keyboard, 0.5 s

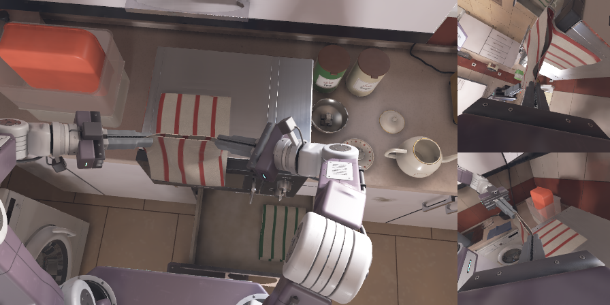R -15 777 290, -82 46 34, 43 10 90, 3. L -185 777 296, 87 46 17, -24 10 97, 3. Camera 2122, 0 95 32, 100 0 0

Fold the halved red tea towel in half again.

R> d2 f49 w71 k16 e8 j6 x3 L> d1 f48 w71 k18 q8 l2 x3
